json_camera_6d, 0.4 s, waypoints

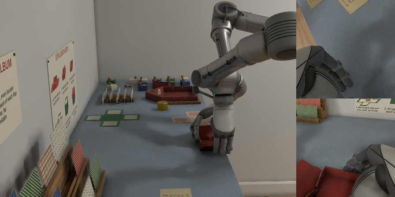R 229 141 1610, 2 95 -32, -100 3 3, 95, tips 9 -10 133, 25 101 135, 6 101 135, -11 101 132. L 228 160 1451, 3 78 63, 0 -63 78, 18, tips 16 -32 134, 24 -66 135, 7 -67 135, -11 -68 131. Base. Camera 591, -3 -97 -26
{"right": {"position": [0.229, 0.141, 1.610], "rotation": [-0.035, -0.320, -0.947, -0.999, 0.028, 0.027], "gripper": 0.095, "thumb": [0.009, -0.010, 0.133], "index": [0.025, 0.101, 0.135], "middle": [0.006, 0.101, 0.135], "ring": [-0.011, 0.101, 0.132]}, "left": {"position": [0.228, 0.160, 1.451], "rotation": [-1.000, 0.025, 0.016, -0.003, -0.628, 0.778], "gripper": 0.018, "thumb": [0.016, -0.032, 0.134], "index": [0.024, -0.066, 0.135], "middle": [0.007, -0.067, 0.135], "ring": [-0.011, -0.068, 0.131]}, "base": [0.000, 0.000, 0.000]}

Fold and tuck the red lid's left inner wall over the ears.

{"right": {"position": [0.229, 0.141, 1.610], "rotation": [-0.033, -0.321, -0.946, -0.999, 0.027, 0.026], "gripper": 0.078, "thumb": [0.008, -0.001, 0.135], "index": [0.025, 0.098, 0.135], "middle": [0.006, 0.099, 0.135], "ring": [-0.011, 0.099, 0.131]}, "left": {"position": [0.228, 0.160, 1.450], "rotation": [-0.999, 0.022, 0.024, 0.005, -0.628, 0.778], "gripper": 0.017, "thumb": [0.016, -0.034, 0.134], "index": [0.025, -0.067, 0.135], "middle": [0.007, -0.068, 0.135], "ring": [-0.011, -0.067, 0.131]}, "base": [0.000, 0.000, 0.000]}
